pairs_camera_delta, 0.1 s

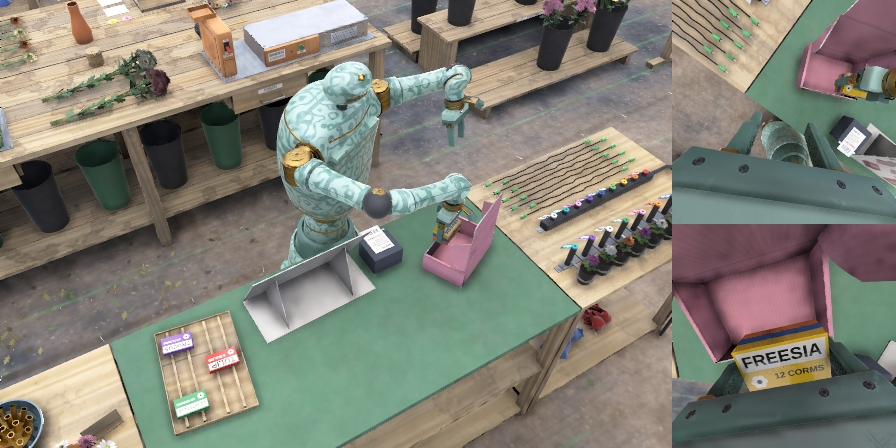R 385 22 2011, -1 68 73, -58 59 -56, 94. L 424 -301 2038, 16 81 56, -59 54 -61, 60. Base. Camera 1632, -1 -68 -73

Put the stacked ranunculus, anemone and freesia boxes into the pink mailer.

R: position x=+35 y=+13 z=+21 rotation rx=-0.2 ry=+0.4 rz=-0.4 grip=-3 | L: position x=+0 y=+0 z=+0 rotation rx=+0.0 ry=+0.0 rz=+0.0 | base forward=+0 left=+0 turn_left=+0.0
